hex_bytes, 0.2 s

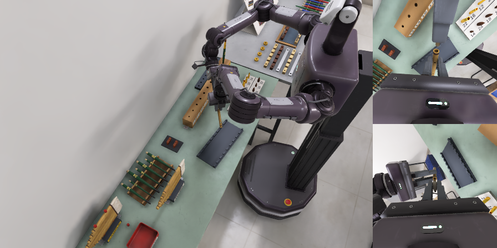R 117 1192 961, 13 54 -83, -12 84 52, 10. L 127 1228 892, -1 99 10, 99 0 16, 12. Base. Camera 2220, -2 84 55, 100 3 0

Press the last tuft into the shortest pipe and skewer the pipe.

7FF8107FB800800800FF980E80380B800800800FFF800800800
